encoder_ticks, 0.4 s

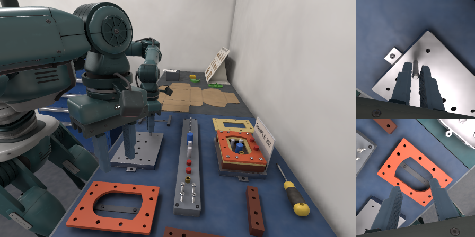R joints 106 64 -95 114 -80 96 -93, 403 -285 988, 0 0 -100, -61 -80 0, 40. L joints 89 29 -99 112 -95 81 -67, 385 73 854, 0 0 -100, 50 -87 0, 13. Torso joints 344. Base. Camera 522 -551 1202, -5 90 -43, 100 7 4
3259,2781,969,3346,1143,3144,992,40,3058,2383,917,3323,970,2973,1284,13,344,0,0,2048

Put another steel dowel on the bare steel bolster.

3259,2781,969,3345,1143,3144,992,40,3101,2407,955,3295,1030,3014,1224,13,344,0,0,2048
